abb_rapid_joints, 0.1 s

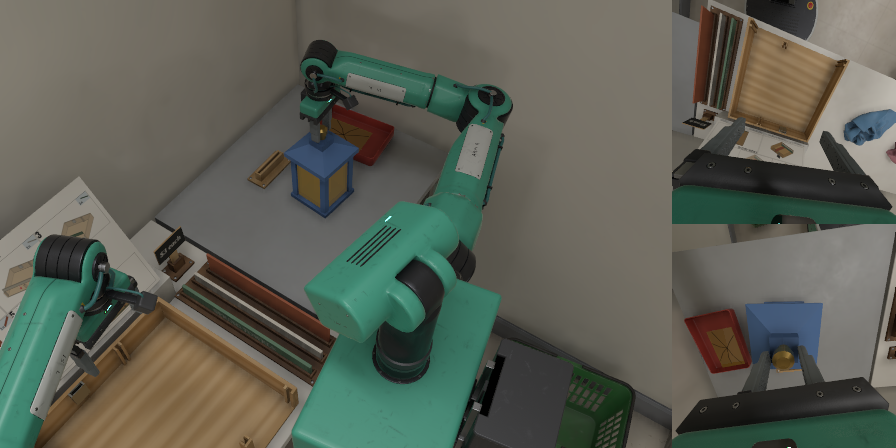R joints 41 89 -34 99 -90 98 -164, 463 -611 240, 0 -1 -100, 11 99 -1, 40. L joints 119 34 -92 107 -63 97 -106, 489 108 414, 0 0 -100, 0 100 0, 110. Torso joints 645. Base. Camera -16 390 1316, 24 -56 -79, -91 -41 1
T_ROB_R: MoveAbsJ [41.0,88.9,-33.6,99.0,-90.2,97.6,-164.3], vmax, fine, tool0;
T_ROB_R: g_MoveTo 40.5;
T_ROB_L: MoveAbsJ [119.0,34.2,-91.5,107.3,-62.7,96.8,-105.5], vmax, fine, tool0;
T_ROB_L: g_MoveTo 110.0;
Set_torso [645.4];
Set_base [0.0,0.0,0.0];

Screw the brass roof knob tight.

T_ROB_R: MoveAbsJ [41.1,88.7,-33.5,98.8,-90.3,97.8,-163.9], vmax, fine, tool0;
T_ROB_R: g_MoveTo 0.5;
Set_base [0.1,0.0,0.0];
